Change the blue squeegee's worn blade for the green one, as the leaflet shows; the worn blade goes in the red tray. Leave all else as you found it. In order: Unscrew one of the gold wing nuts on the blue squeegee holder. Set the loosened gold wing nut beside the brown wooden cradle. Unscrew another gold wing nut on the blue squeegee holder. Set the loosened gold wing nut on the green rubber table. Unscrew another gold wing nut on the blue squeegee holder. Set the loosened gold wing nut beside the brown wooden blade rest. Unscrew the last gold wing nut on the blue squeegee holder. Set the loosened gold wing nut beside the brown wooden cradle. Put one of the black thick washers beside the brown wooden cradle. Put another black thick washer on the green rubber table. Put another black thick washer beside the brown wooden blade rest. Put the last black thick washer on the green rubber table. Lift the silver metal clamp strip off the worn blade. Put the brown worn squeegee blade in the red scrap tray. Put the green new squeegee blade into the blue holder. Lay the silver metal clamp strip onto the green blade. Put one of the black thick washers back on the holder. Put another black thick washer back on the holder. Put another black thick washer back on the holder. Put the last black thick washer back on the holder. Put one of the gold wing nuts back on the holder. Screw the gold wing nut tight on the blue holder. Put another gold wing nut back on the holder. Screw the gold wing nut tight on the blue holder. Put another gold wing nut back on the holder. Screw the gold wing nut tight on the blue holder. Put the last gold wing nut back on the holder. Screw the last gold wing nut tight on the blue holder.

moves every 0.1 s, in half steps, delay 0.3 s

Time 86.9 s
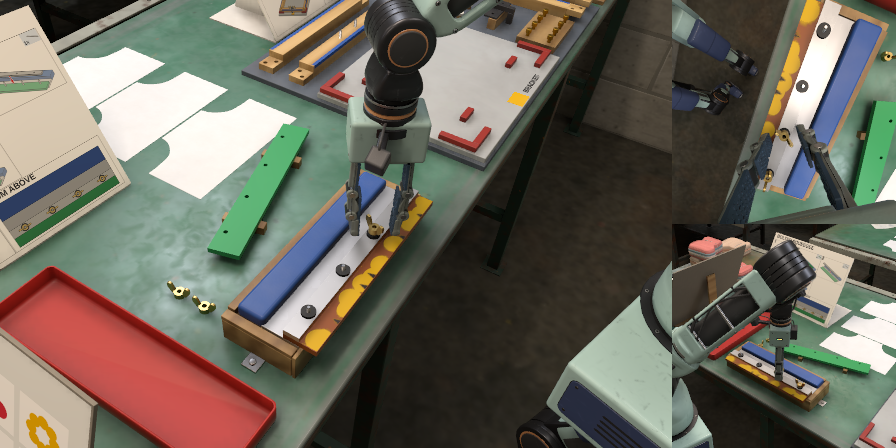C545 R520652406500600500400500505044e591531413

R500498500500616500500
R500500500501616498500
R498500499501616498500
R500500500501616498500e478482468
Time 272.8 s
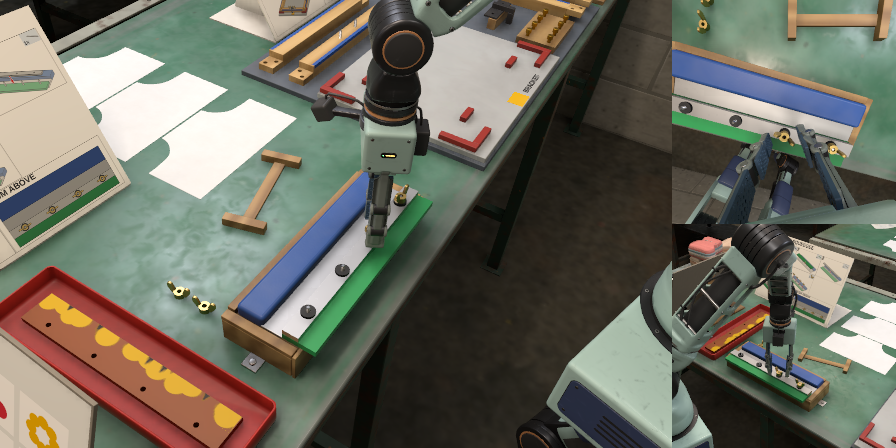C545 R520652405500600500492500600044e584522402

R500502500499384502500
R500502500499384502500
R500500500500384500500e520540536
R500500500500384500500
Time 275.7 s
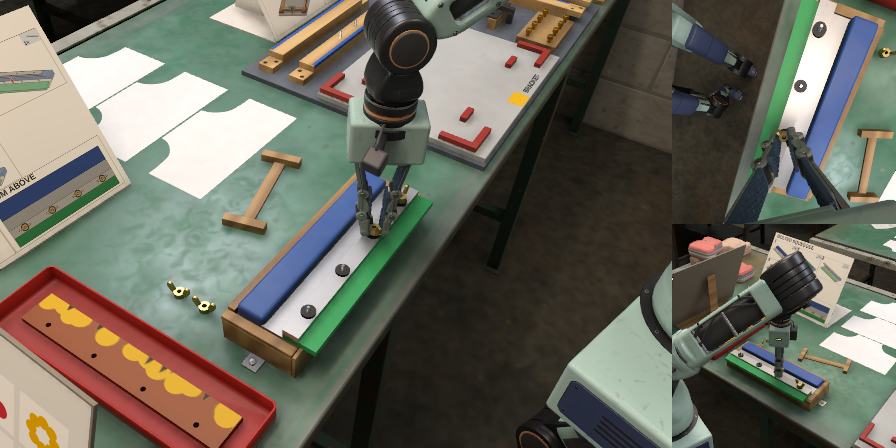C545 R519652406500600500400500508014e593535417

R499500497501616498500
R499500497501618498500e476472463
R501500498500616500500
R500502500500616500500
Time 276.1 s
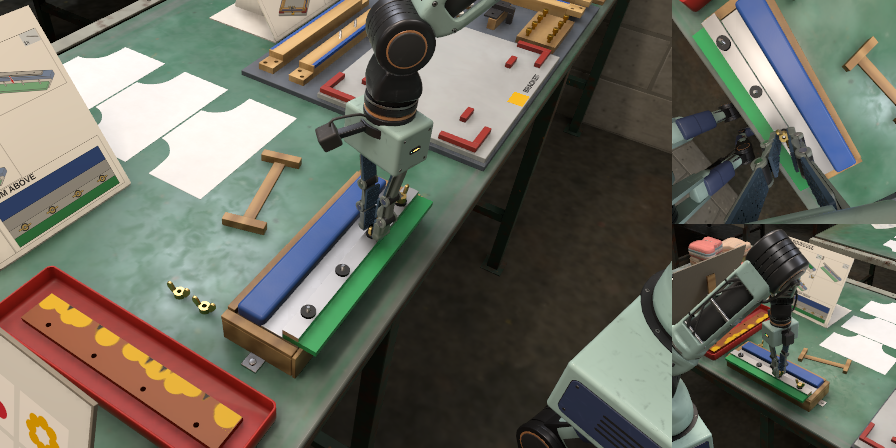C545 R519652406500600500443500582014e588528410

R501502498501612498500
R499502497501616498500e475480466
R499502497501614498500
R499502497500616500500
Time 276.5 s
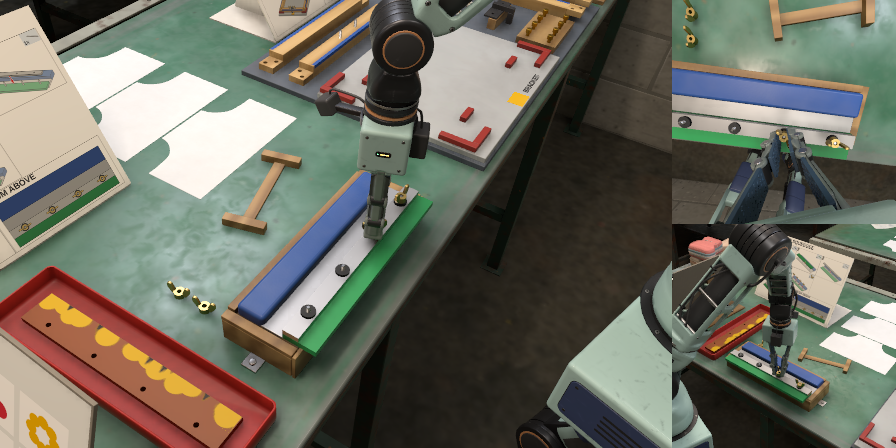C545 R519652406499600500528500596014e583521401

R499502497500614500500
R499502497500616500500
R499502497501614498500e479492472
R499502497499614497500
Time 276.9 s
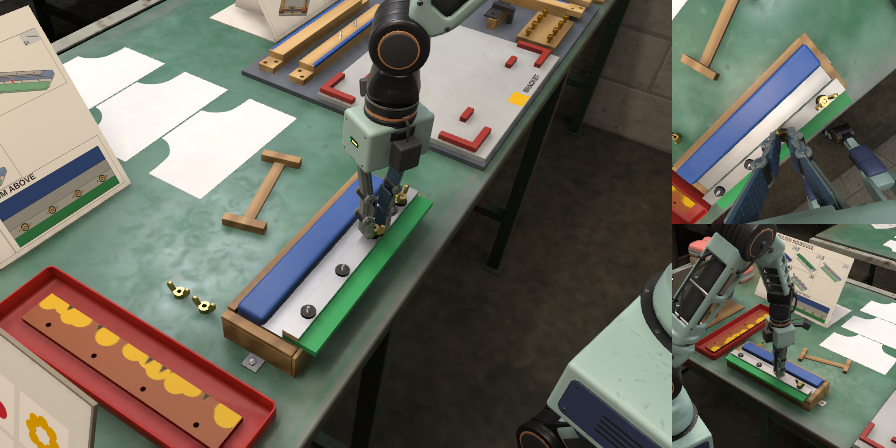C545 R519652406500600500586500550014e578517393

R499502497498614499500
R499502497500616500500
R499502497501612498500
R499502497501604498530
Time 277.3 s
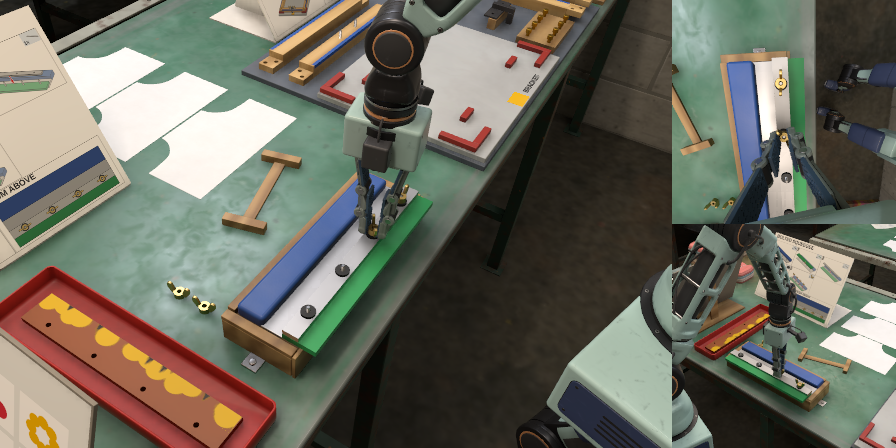C545 R519652406500600500589500455014e573515386

R498502499501562498500
R500500500500508500500
R502500501500448500500e512502518
R502500501500402500500
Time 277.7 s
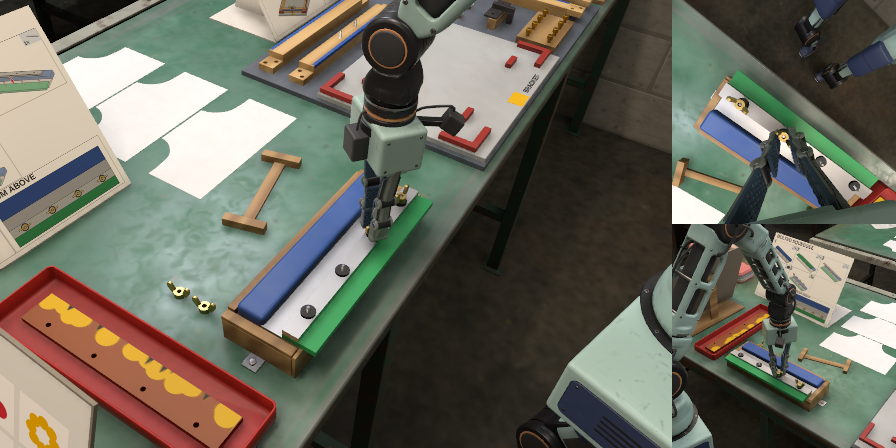C545 R519652405500600500531500405021e568514380

R502500501500386500500
R500500500500382500500
R500502500500384500500e523508535
R500502500499384502500
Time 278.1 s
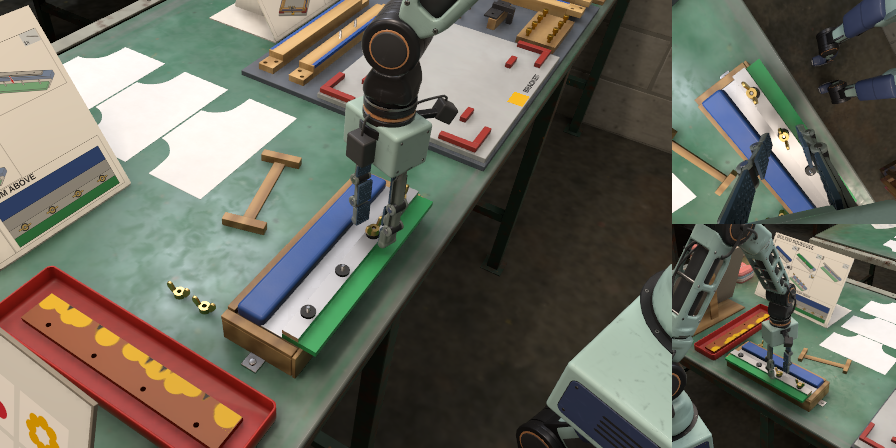C545 R519652405500600500562500422044e570514382

R500500500497384501500
R500500500500386500500
R500500500500384500500
R501500498498384499500e526518538
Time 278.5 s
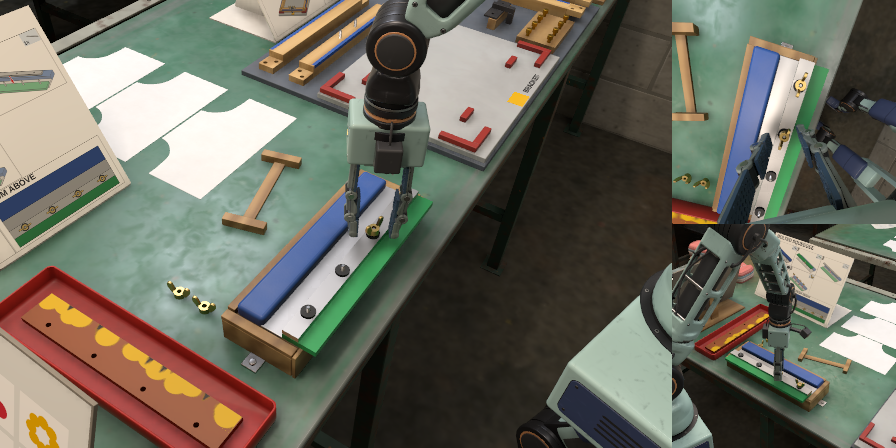C545 R519652405500600500599500511044e575516389

R500500500500382500500
R499500502499384502500e527522541
R500500500499386502500
R502500501500384500500
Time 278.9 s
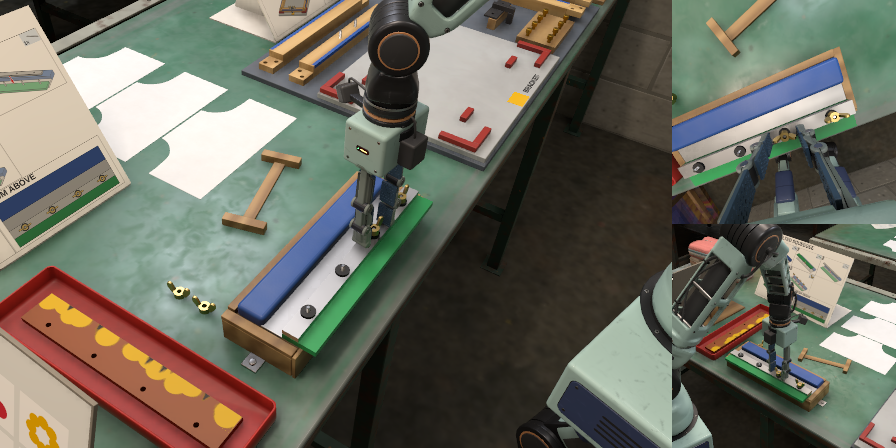C545 R519652405500600500554500584044e580519396

R500500500500384500500e525532540
R498500499500384500500
R500502500500384500500
R500502500500384500500e523536539
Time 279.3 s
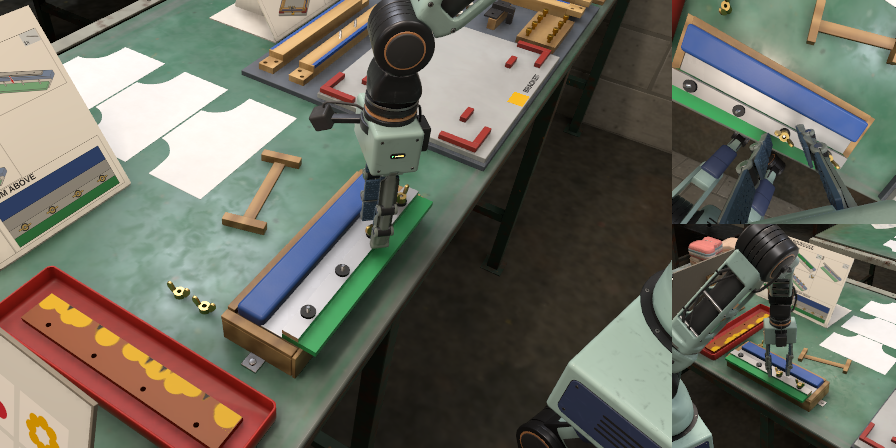C545 R519652405500600500469500595044e585523404

R500500500500384500500
R500500500498384499500
R500500500498384499500e521540534
R500500500499384502500
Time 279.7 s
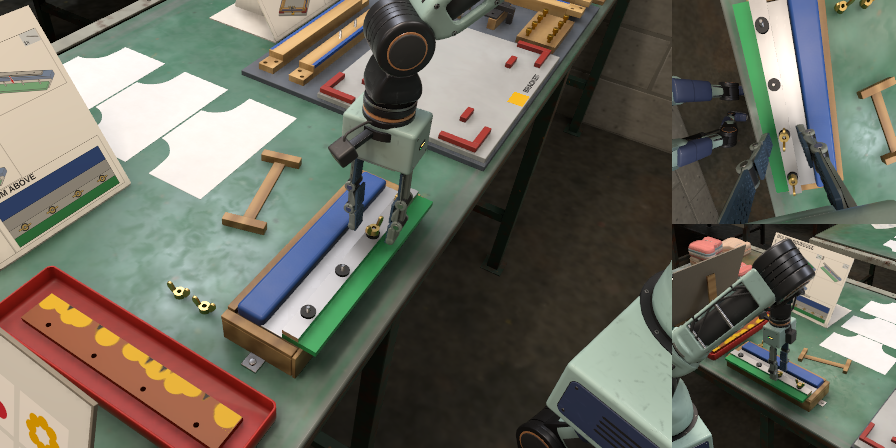C545 R519652405500600500407500536044e590531413

R500500500499384502500
R500500500500384500500e515540527
R500502500500384500500
R500502500499386502460
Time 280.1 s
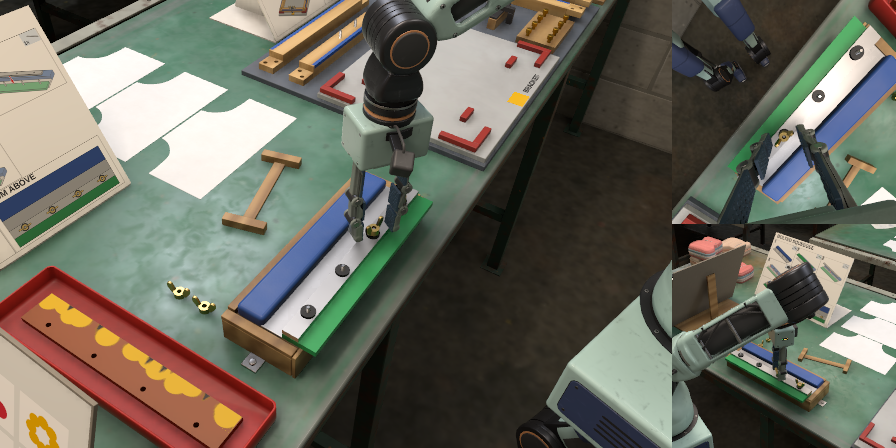C545 R519652405500600500413500450044e595539420

R500500500499396502460e511532517
R500500500500416500460
R500500500500450500464
hold
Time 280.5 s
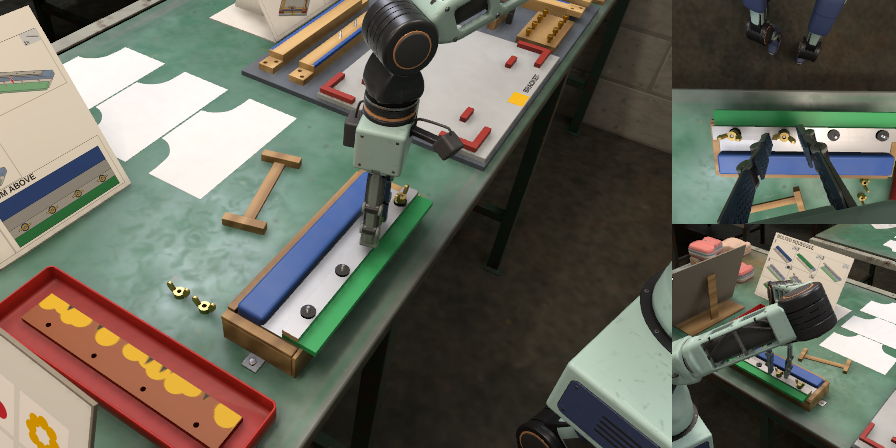C545 R519652405500600500482500402041e598547425

hold
hold
hold
hold
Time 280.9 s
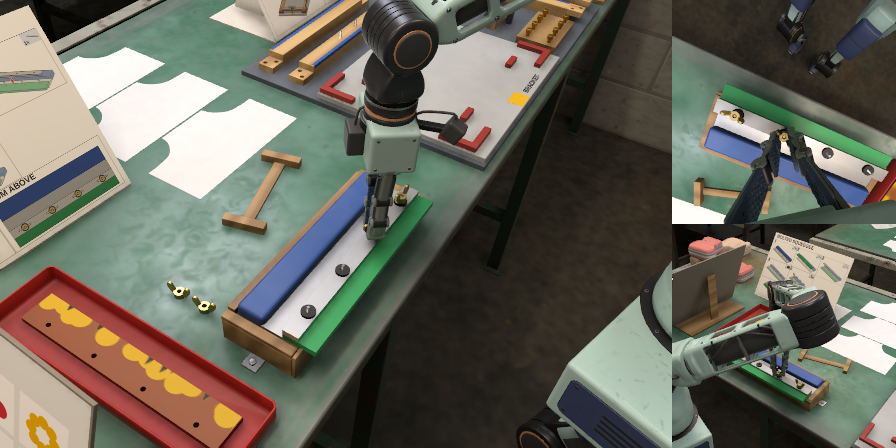C545 R519652405500600500513500401014e599551427

R500500500500548500500e496490494
R500500500500598500500
R500500500501614498500e488466482
R500500500501614498500
R500500500501614498500e485464477
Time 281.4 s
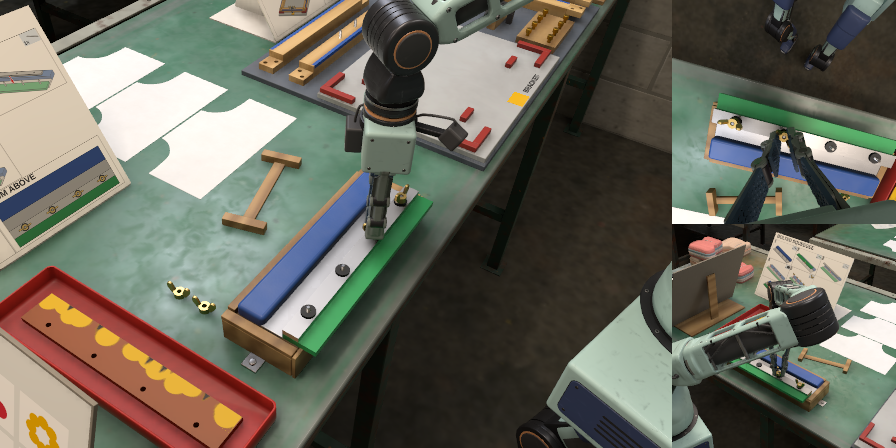C545 R520652405500600500487500401014e599550427

R500500500501614498500
R500500500501616498500e482462474
R498500499501616498500
R498500499501616498500e478462468
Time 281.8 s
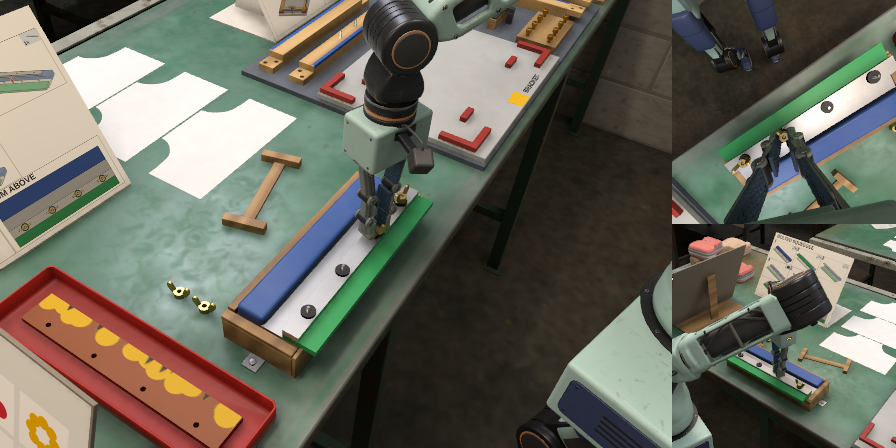C545 R520652406500600500416500446014e596542422

R498500499501614498500
R500500500501616498500e476466467
R500500500501614498500
R498500499501616498500
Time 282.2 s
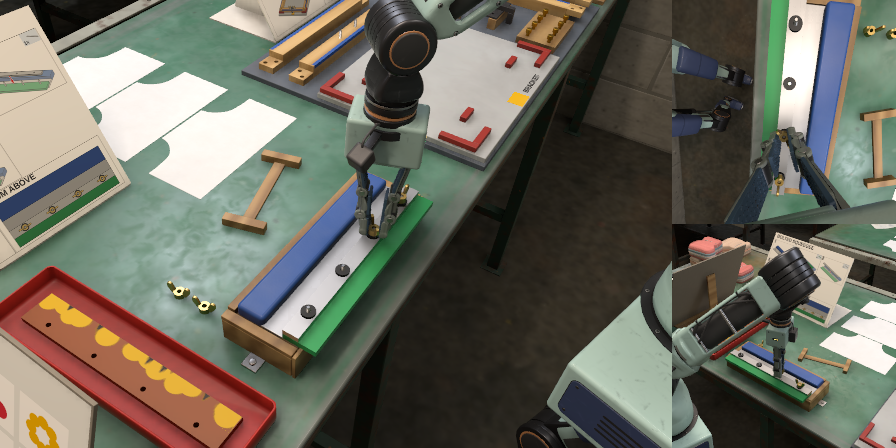C545 R519652406500600500405500530014e592534416

R498500499501616498500e475472465
R498500499501616498500
R500500500500614500500
R498500499500612500500
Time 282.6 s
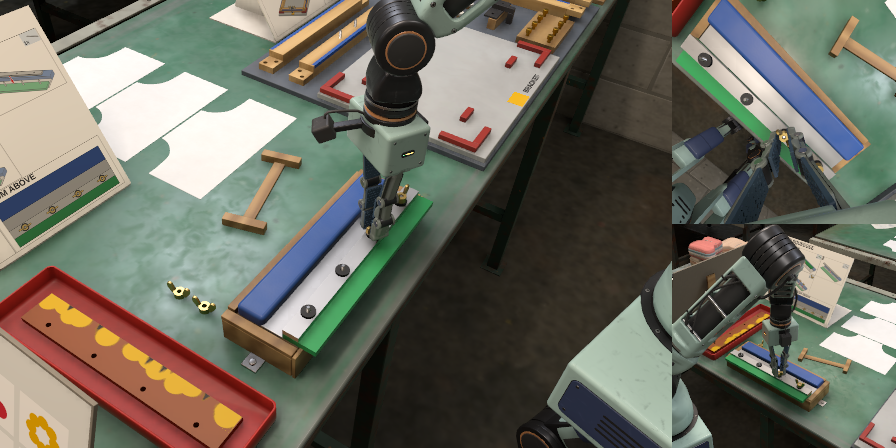C545 R519652406500600500463500593014e587526408

R499500497501616498500e475480465
R499500497501614498500
R499500497500616500500
R499502497500616500500
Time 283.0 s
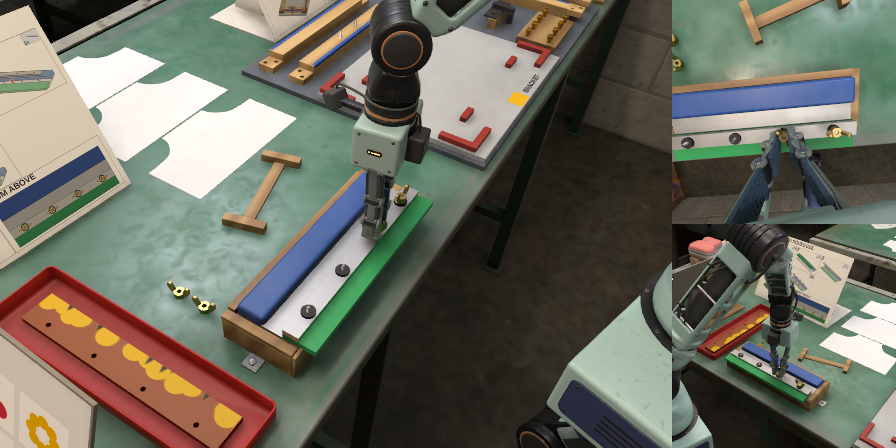C545 R520652406500600500547500588014e582520399

R499502497501616498500
R499502497501616498500e479490470
R499502497501614498500
R498502499500616500500
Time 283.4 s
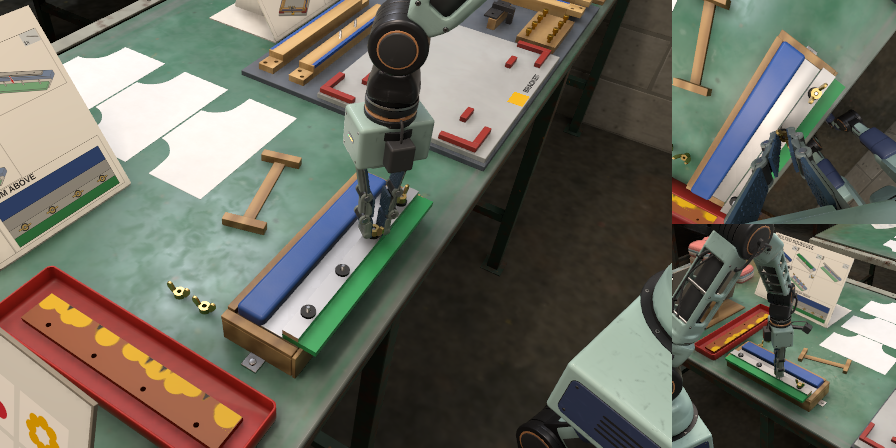C545 R520652406499600500598501519014e577517392

R498502499501616498500
R498502499501616498500
R498502499500604500530e485496479
R498500499500562500500
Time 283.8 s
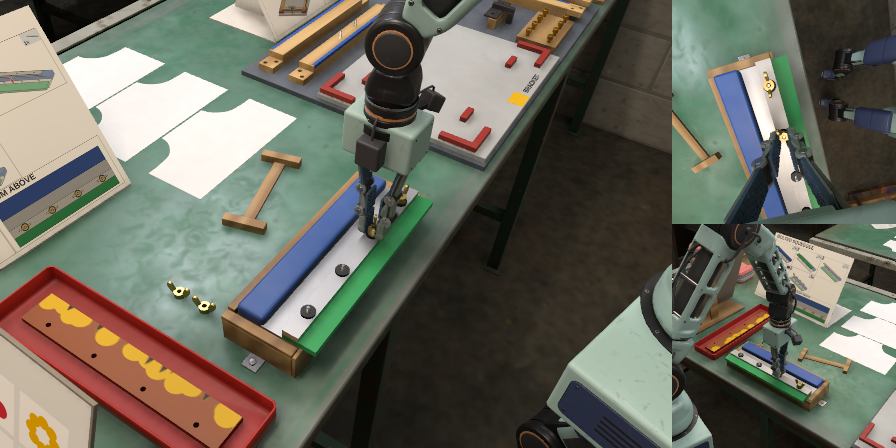C545 R520652406500600500578500437014e572515385

R498500499500508500500
R503502499500452500500
R503502499500414500500
R502500501500400500500
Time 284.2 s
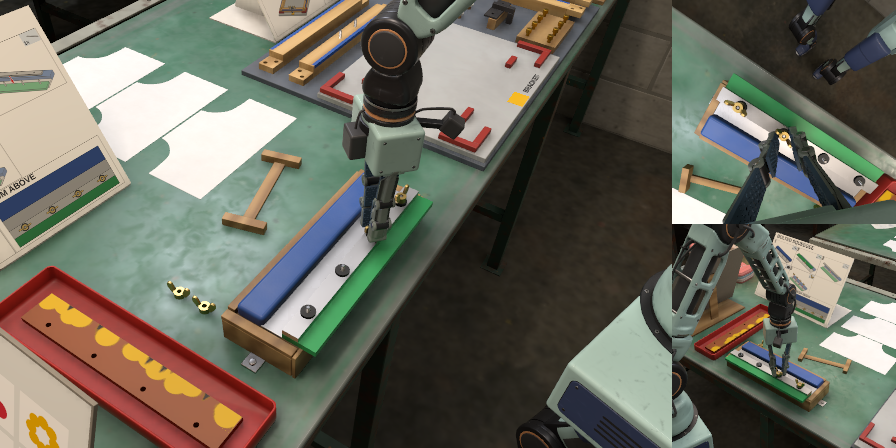C545 R519652406500600500529500404025e569514380

R500500500500396500500e521506530
R500500500500394500500
R502500501500396500500
R500500500500398500500
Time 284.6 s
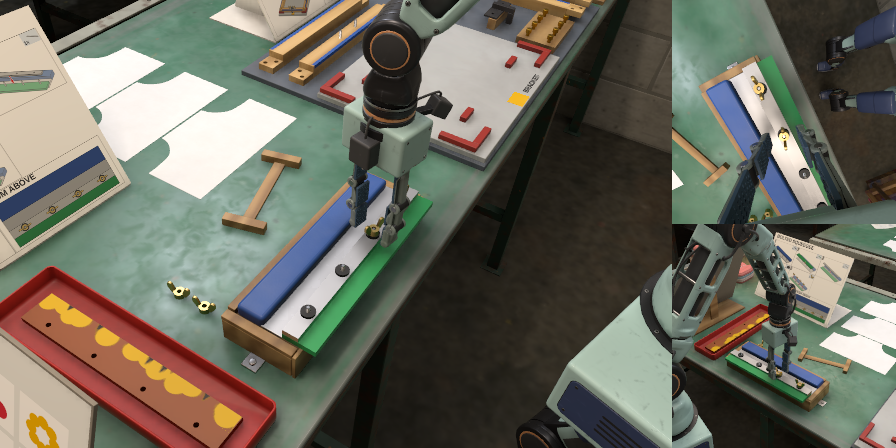C545 R519652405500600500580500440044e571514383

R500500500497394501500
R500500500497398501500e524514537
R500500500500396500500
R500502500500396500500
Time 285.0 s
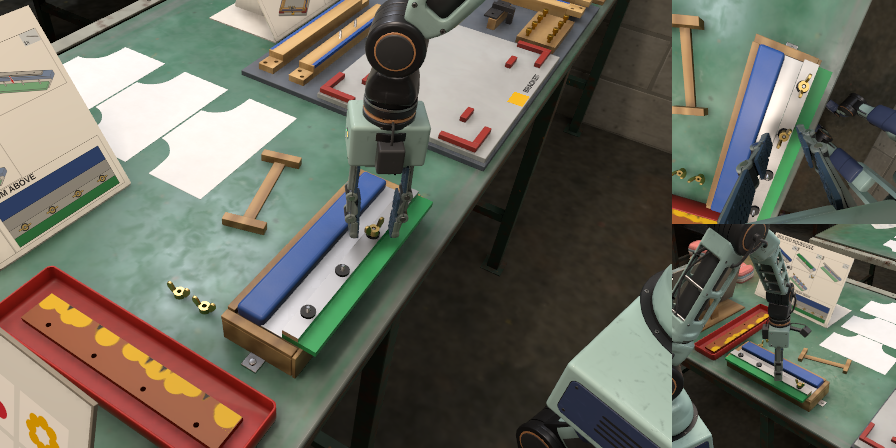C545 R519652405500600500599500515044e575516389

R500500500500394500500e525518535
R502500501499398502500
R500500500499396502460
R500500500500406500460
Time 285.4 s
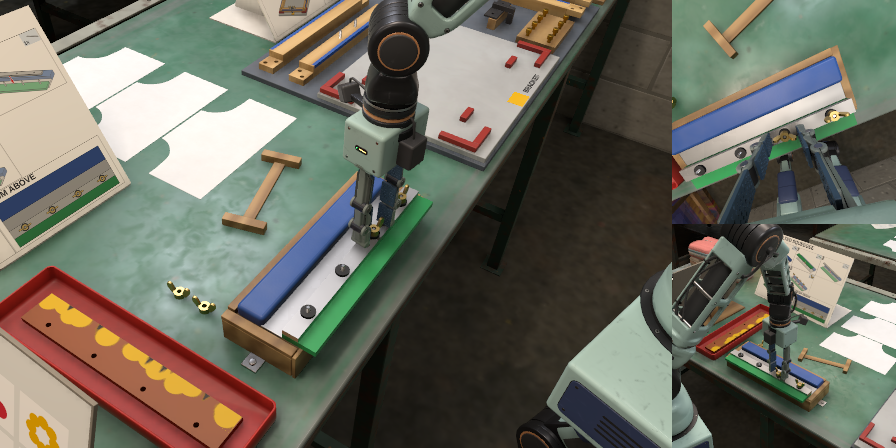C545 R519652405500600500558500581044e579519396

R500500500500426500460
R500500500500500500465e500504504
R500502500500574500500e486488482
R498500499500606500500
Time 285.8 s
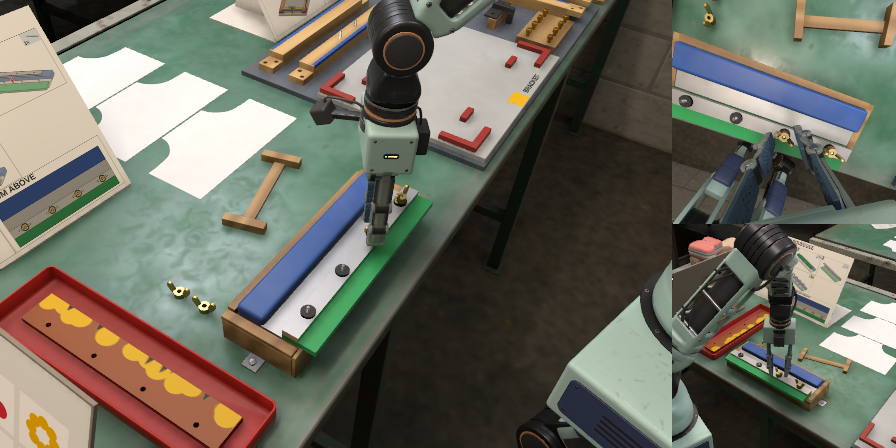C545 R519652405500600500488500599029e585523404

R498500499500612500500
R498500499500610500500
R498500499501610498500e478486468
R498500499501612498500
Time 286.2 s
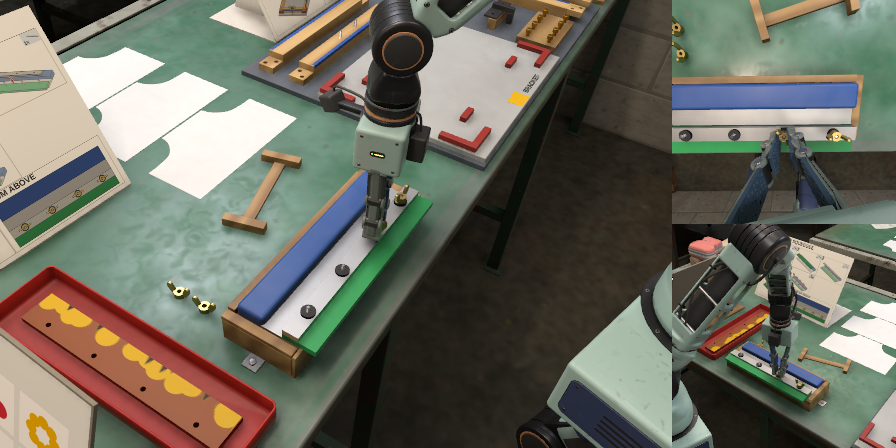C545 R520652406500600500540500592014e583521401

R500500500500612500500
R500500500500612500500
R498500499500606500500
R498500499501582498500
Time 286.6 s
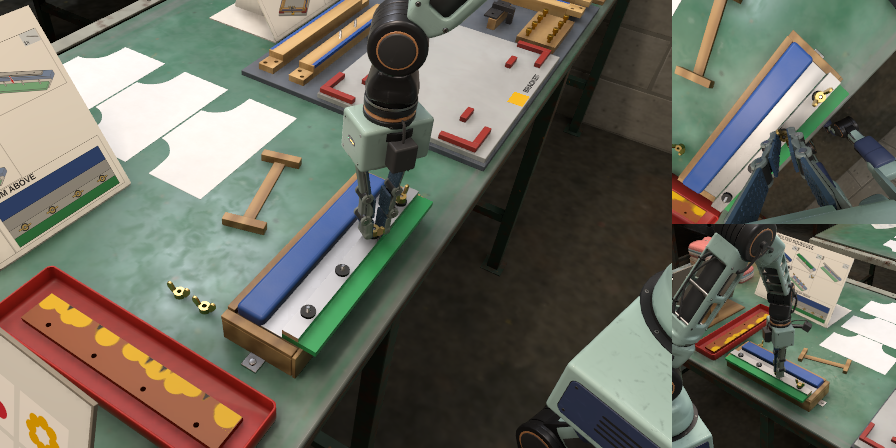C545 R519652406500600500595500531014e577517393

R498500499501556498500
R500500500500544500500e494498493
R500500500500542500500
R498500499500542500500
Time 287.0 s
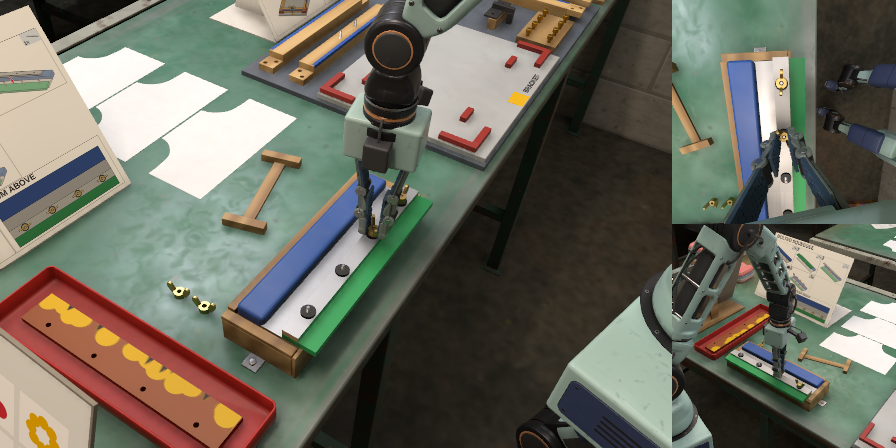C545 R519652406500600500593500462014e573515386

R498500499500542500500
R498500499500542500500
R500500500500542500500
R500500500500532500500
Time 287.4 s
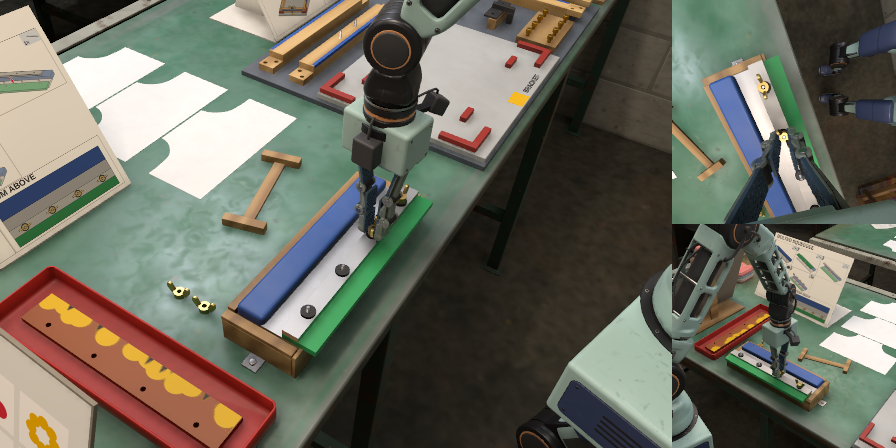C545 R519652406500600500576500435014e571515384

R500500500500522500500
R500500500500518500500
R500500500500516500500
R500500500500518500500
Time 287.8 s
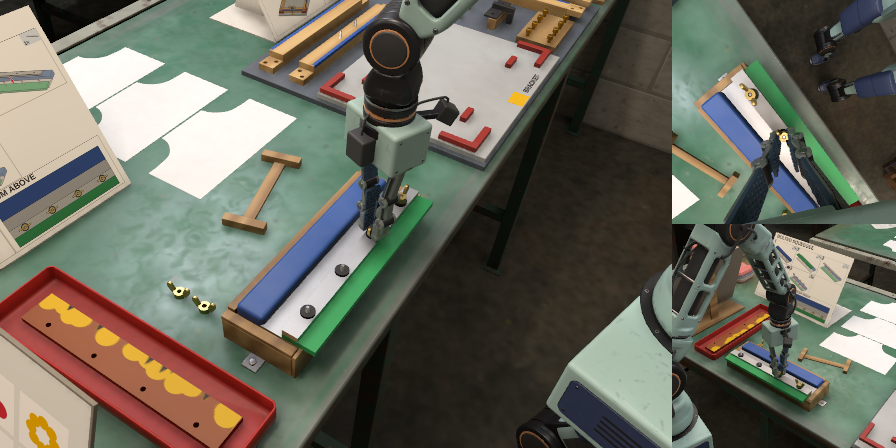C545 R519652406500600500558500419014e570514382

R500500500500518500500
R500500500500518500500
R500500500500496500500
hold
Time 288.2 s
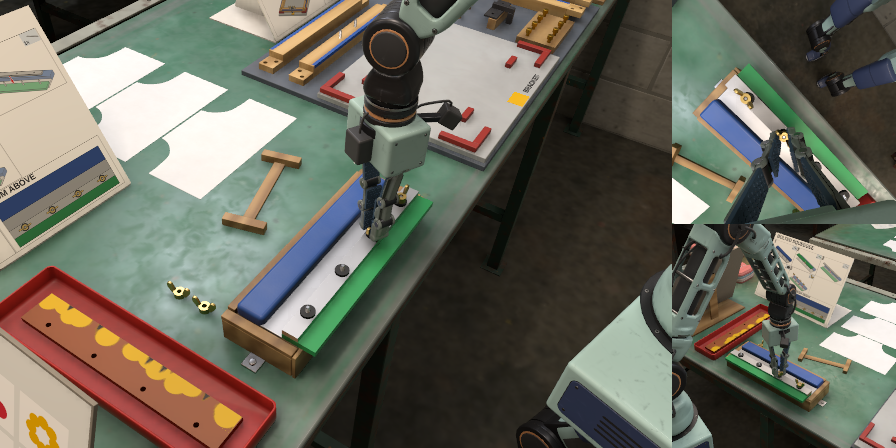C545 R519652406500600500549500413014e569514381

hold
hold
hold
R500500500500498500526
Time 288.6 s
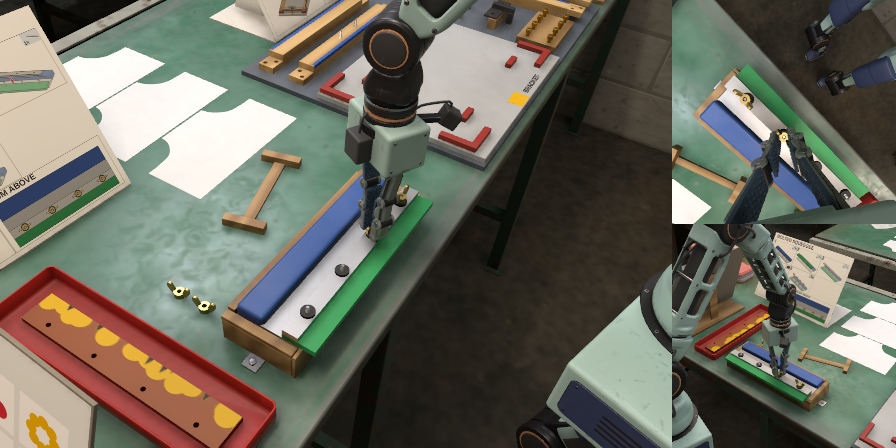C545 R519652406500600500549500413014e569514381

hold
hold
hold
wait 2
R500492500
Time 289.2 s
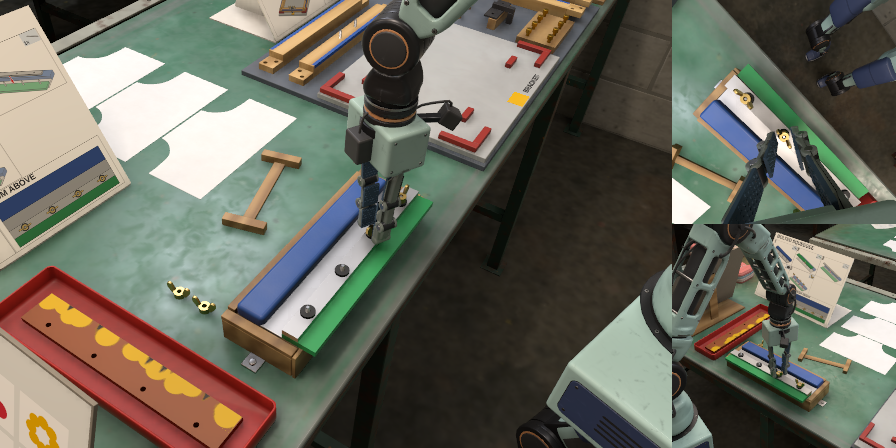C545 R519652406500600500550500413032e569514381

R500476500
R493464497500492500496
R471468493500470500500
R445478487500442500500
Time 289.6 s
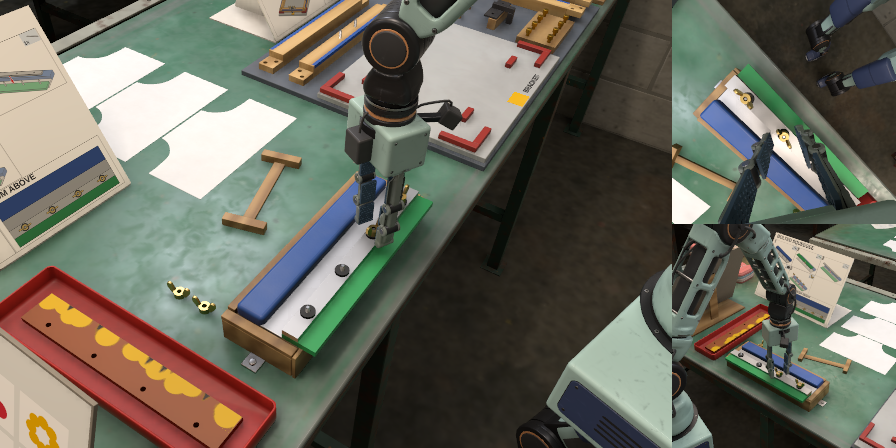C545 R519652406500600500550500413040e570514381

R422490480500412500500
R406496476500394500500
R401500474500392500500e456542541
R401500474500392500500
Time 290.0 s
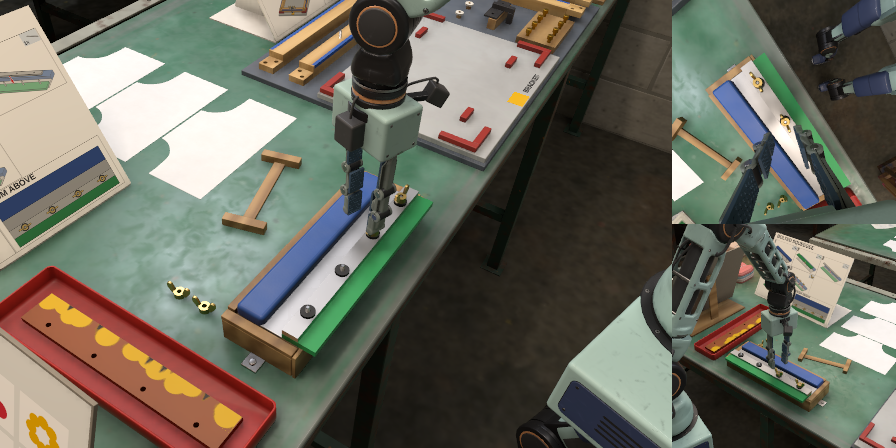C545 R513645404500600500568500427036e570513379

R402500477499392502500
R399500473497388501500
R401502474499390502500
R399502473499388504500e444570523
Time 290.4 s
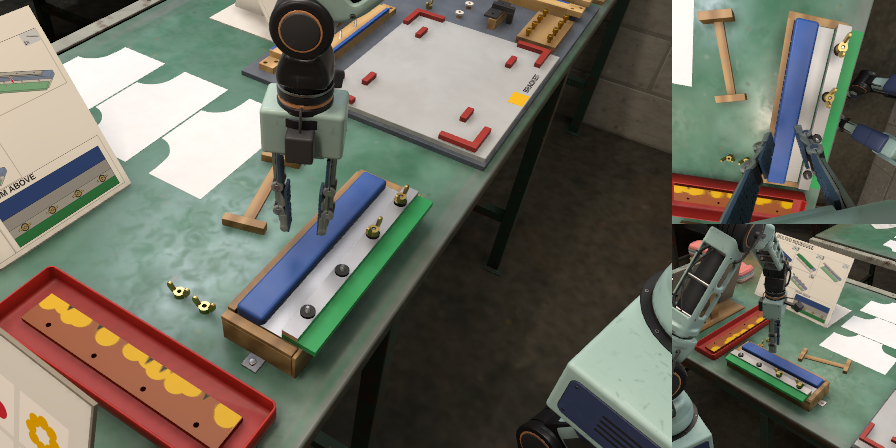C545 R492644398501600500600499499036e561521387

R398502475499388502500e440578517
R407518479501396503500
R423550478499414502500
R442574484499436502500
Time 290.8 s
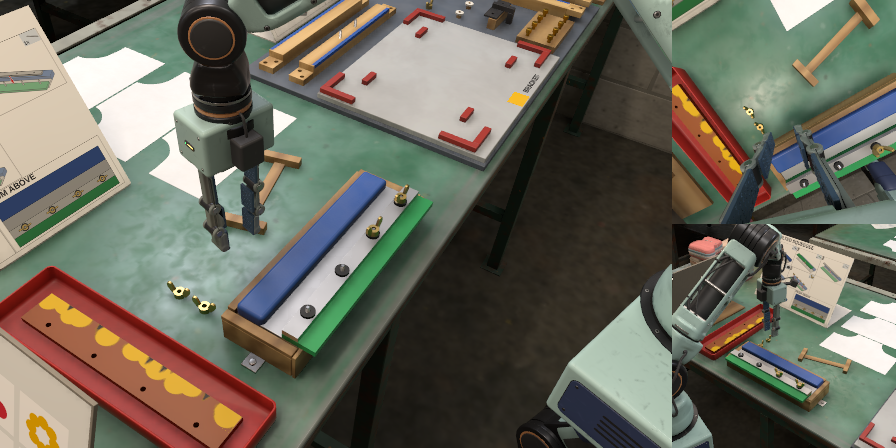C545 R470644392501600500566500575036e548536393

R471574493501468503500
R494556500
R502534501
R500518500
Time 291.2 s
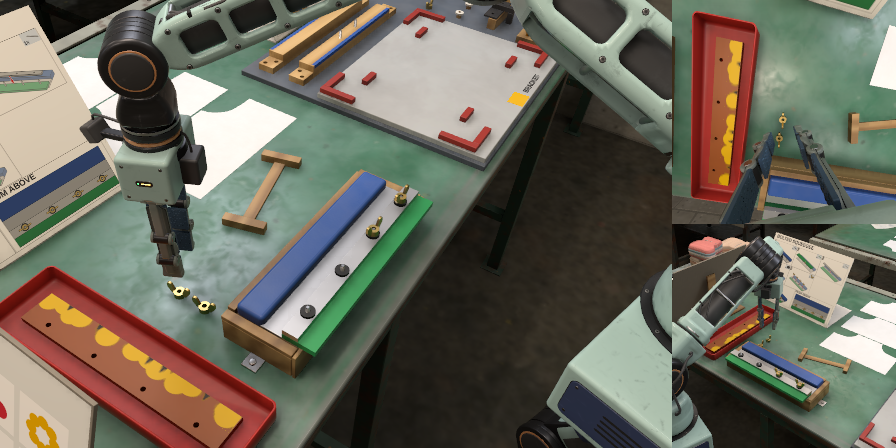C545 R453654388502600499507500600036e534554393

R500508500499500502500
hold
hold
hold
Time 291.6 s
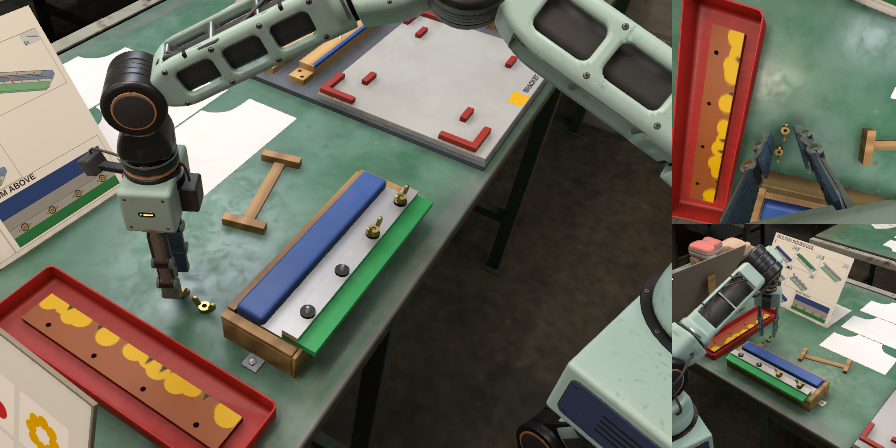C545 R452662388501600500503500600036e532558393

R502500501500522500500
R501502503500542500500
R501508503500550500500e497500497
R499514502500546500500e495504496
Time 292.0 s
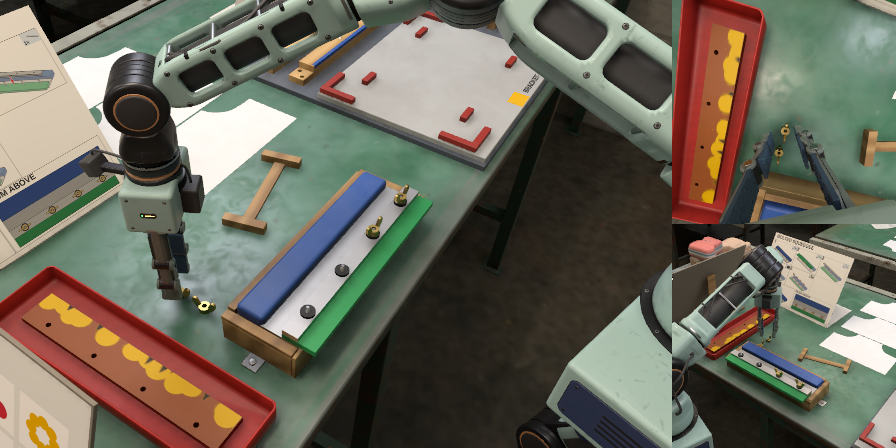C545 R452663388500600500503500600036e532558393

R501524503500528500500e496508499
R500528500e494514500
R501522498e493514502
R500512500500500500464
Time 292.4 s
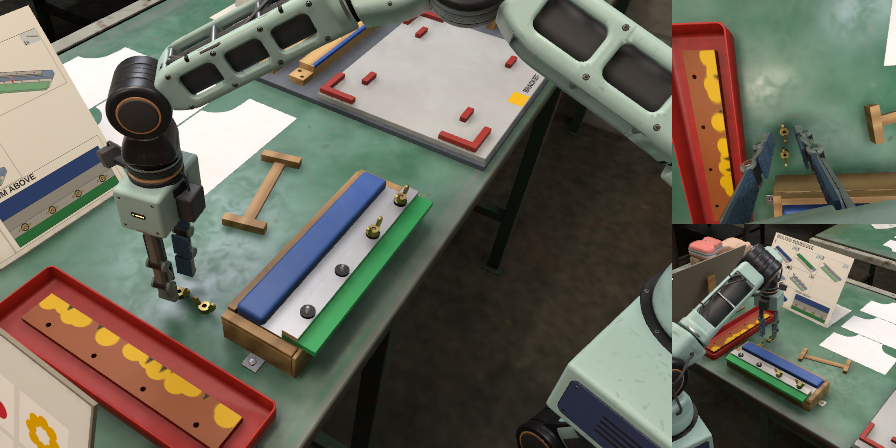C545 R452665388500600500536500593036e532558392

hold
hold
hold
hold
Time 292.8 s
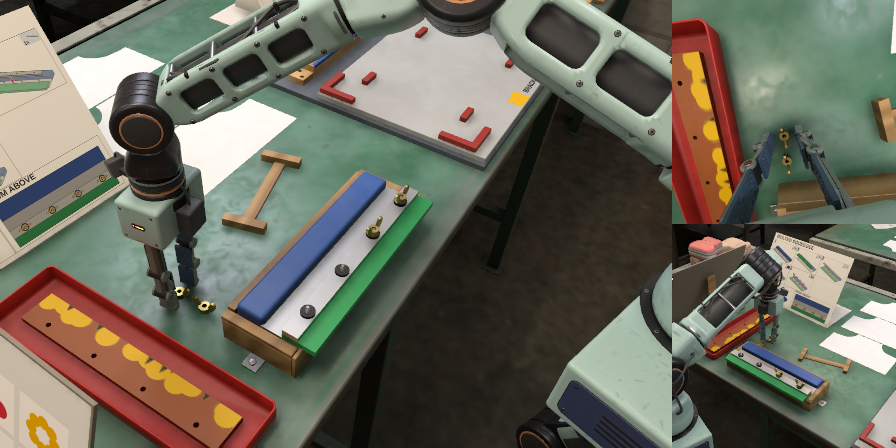C545 R452669388500600500539500592035e531560392

hold
hold
hold
R500494500
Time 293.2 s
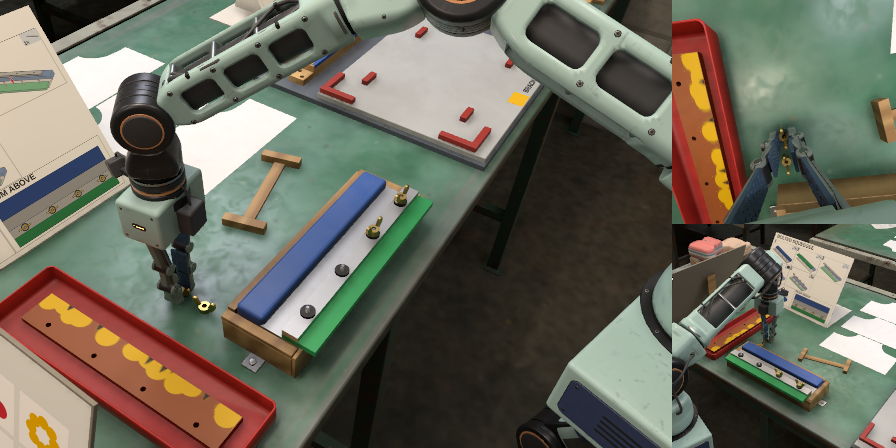C545 R452669388500600500539500592015e531560392

R500488500
R500470500
R501450498
R503422499501496498500
R511404498501488498500
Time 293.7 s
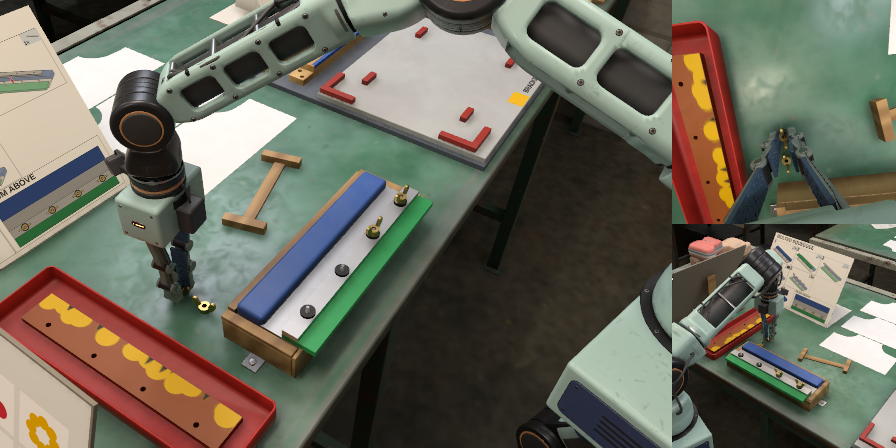C545 R452668389500600500539500592015e531560392

R541416499500458500500
R571440500498428499500e568440535
R590468501498410499500e575452544
R592490500499404497500e574464542
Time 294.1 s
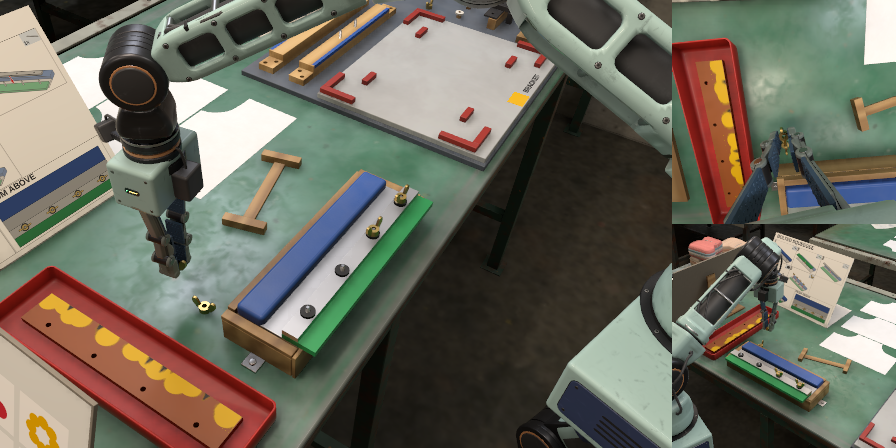C545 R453652388500600500536500593015e535551391

R593500498499402497500e571470538
R595500499499400497500e573474537
R597500499498400499500e575480538
R595502499498402499500e576486536
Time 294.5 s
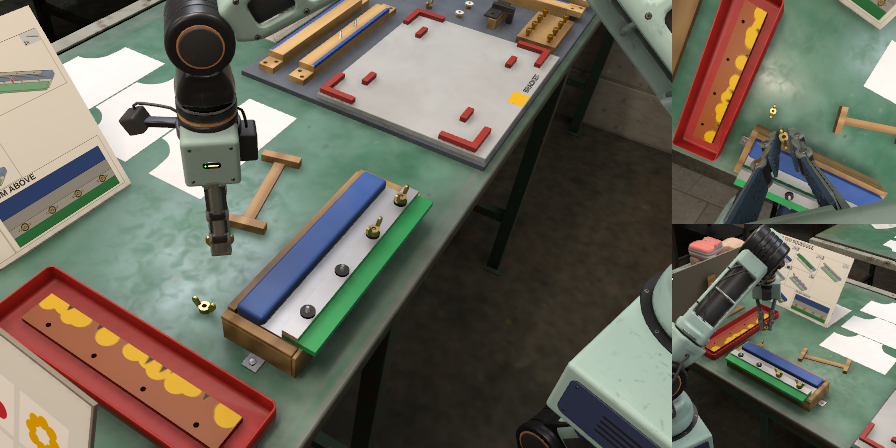C545 R471644388499600500473499596015e551539399

R595504499499402497500e575492534
R588506500499406497500e572498530
R569512499499426497500e553504525
R546520499501452498500e529508520
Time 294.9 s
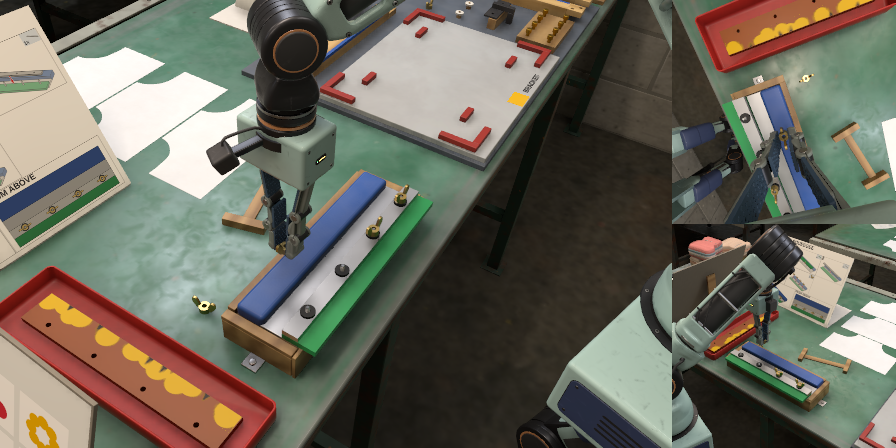C545 R492644388499600500414499551015e568533407

R522520500500476500500e510510513
R506514500
R500508500
R498502499501500498500
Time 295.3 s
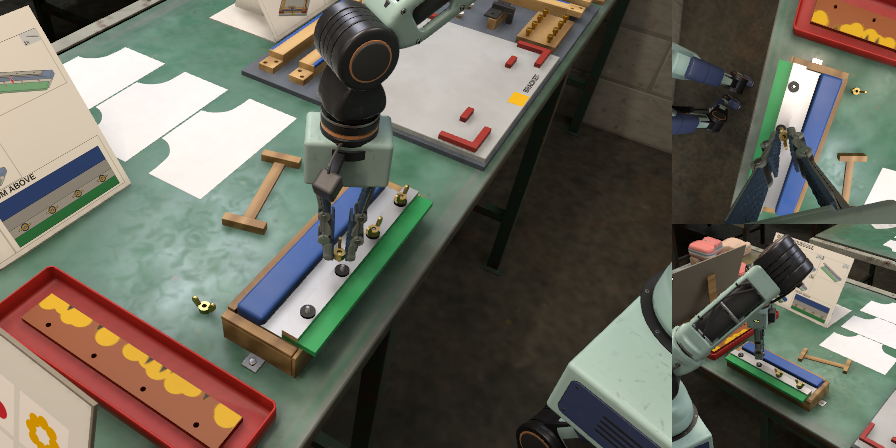C545 R507646388500600500400500501015e580533412

hold
R500500500500500500500
hold
R502502501
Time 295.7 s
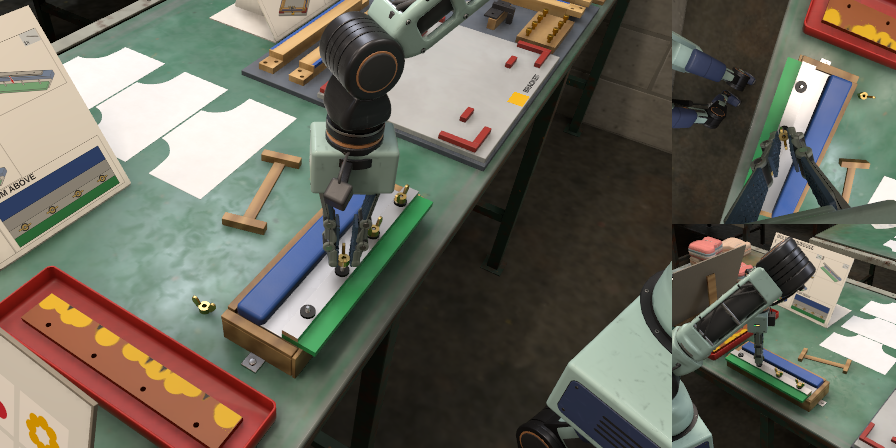C545 R508648388500600500400500495015e580534413

R500504500
R500508500
R500510500
R500510500
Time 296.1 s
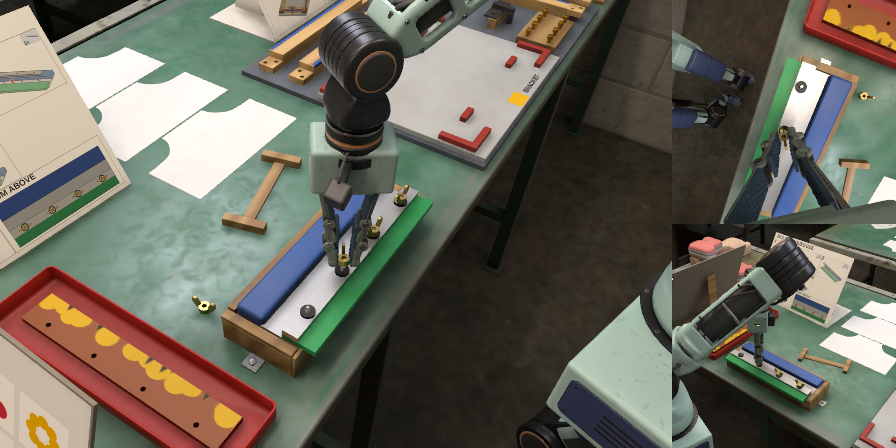C545 R508649388500600500400500495015e580534413

R500510500
hold
R500502500
hold
